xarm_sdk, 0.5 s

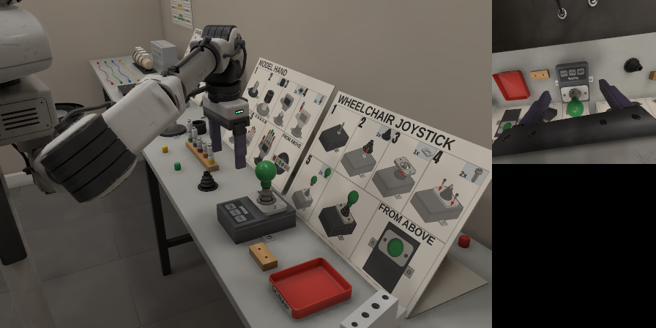R 534 -160 187, 0 0 -100, 6 100 0, 92. Base. Camera 124 -840 541, 50 75 -43, 82 -57 -4
arm.set_servo_cartesian([534.3, -160.2, 186.8, 179.9, 0.0, 176.3])
arm.set_gripper_position(707)
base.move(0.0, 0.0, 0.0)

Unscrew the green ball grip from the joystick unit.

arm.set_servo_cartesian([565.6, -168.7, 194.5, 180.0, -0.1, 127.0])
arm.set_gripper_position(491)
